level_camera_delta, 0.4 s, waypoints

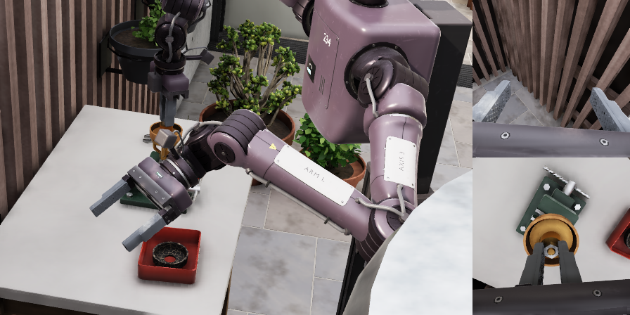R -80 825 1529, 0 100 1, 47 0 -88, 16. L -129 747 1007, -71 47 -53, -60 0 80, 98. Base. Camera 1839, 5 51 86, 100 -9 0

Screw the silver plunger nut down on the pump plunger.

R500500498500518500511 L500499500 B500500500
